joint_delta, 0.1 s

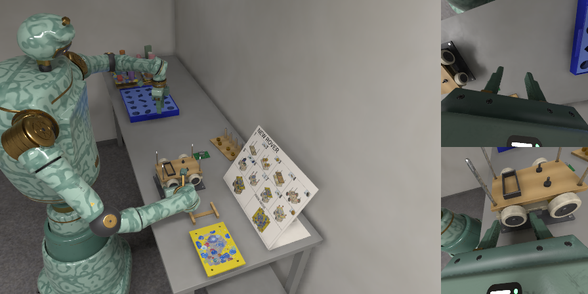R joints 40 24 -49 71 127 -86 117, 442 -44 71, -23 83 -50, 96 27 0, 62. L joints 43 68 -37 118 120 -125 72, 390 362 212, 0 0 -100, 22 98 0, 46. Torso joints 366. Base. Camera 447 -1028 1008, 14 79 -59, 99 -13 6

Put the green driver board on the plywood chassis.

R508522502518512482505500 L520397475420439471552500 B500500500
